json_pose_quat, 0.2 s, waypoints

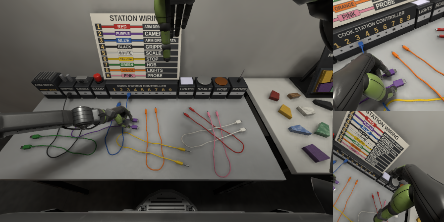R 427 1 1265, 0 0 -100, 100 0 0, 96, tips 15 -12 123, 21 106 124, 4 106 125, -13 107 122, -28 104 102. L 462 186 864, -7 -44 -90, -99 15 0, 16, tips 15 -25 124, 15 -69 125, 7 -43 74, -10 -40 66, -21 -39 60. Base. Head 0 51. Camera 99 2 1413, 62 0 -78, 0 -100 0
{"right": {"position": [0.427, 0.001, 1.265], "rotation": [0.000, -0.707, -0.707, 0.001], "gripper": 0.096, "thumb": [0.015, -0.012, 0.123], "index": [0.021, 0.106, 0.124], "middle": [0.004, 0.106, 0.125], "ring": [-0.013, 0.107, 0.122], "little": [-0.028, 0.104, 0.102]}, "left": {"position": [0.462, 0.186, 0.864], "rotation": [0.172, 0.635, -0.739, 0.148], "gripper": 0.016, "thumb": [0.015, -0.025, 0.124], "index": [0.015, -0.069, 0.125], "middle": [0.007, -0.043, 0.074], "ring": [-0.010, -0.040, 0.066], "little": [-0.021, -0.039, 0.060]}, "base": [0.000, 0.000, 0.000], "head": [0.002, 0.897]}

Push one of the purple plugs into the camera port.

{"right": {"position": [0.426, 0.001, 1.265]}, "left": {"position": [0.462, 0.185, 0.864], "rotation": [0.172, 0.634, -0.739, 0.150], "index": [0.015, -0.068, 0.125], "middle": [0.007, -0.044, 0.073]}}
